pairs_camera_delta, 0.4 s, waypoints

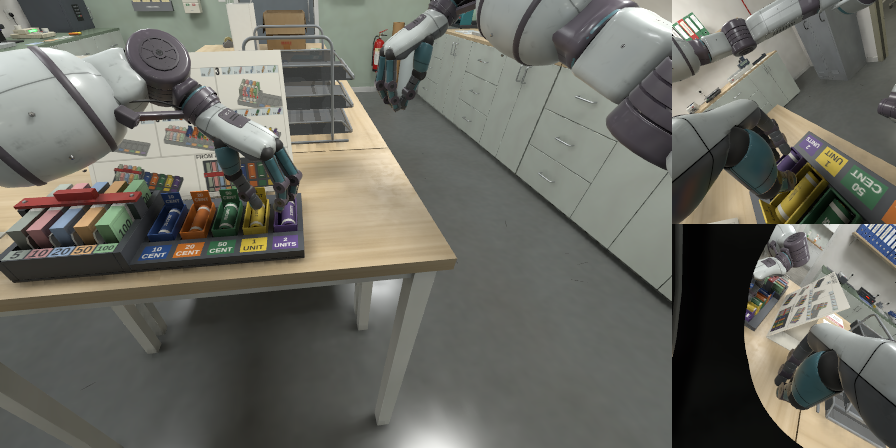R 142 -273 655, 0 79 62, -99 7 -10, 0, tips 21 52 153, 30 67 155, 6 67 154. L -123 -42 527, 17 79 58, -96 -1 28, 28, tips 21 -34 153, 30 -82 154, 6 -82 154. Base. Head -7 39. Camera 367, 0 -78 -62

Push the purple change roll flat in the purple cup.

R: position x=+0 y=+0 z=+0 grip=+1 thumb thumb_x=+1 thumb_y=+2 thumb_z=-1 index index_x=+0 index_y=-2 index_z=-1 middle middle_x=+0 middle_y=+0 middle_z=+0 | L: position x=+45 y=-6 z=-1 rotation rx=+0.0 ry=+0.2 rz=-0.1 grip=+1 thumb thumb_x=+0 thumb_y=+0 thumb_z=+0 middle middle_x=+0 middle_y=+1 middle_z=+0
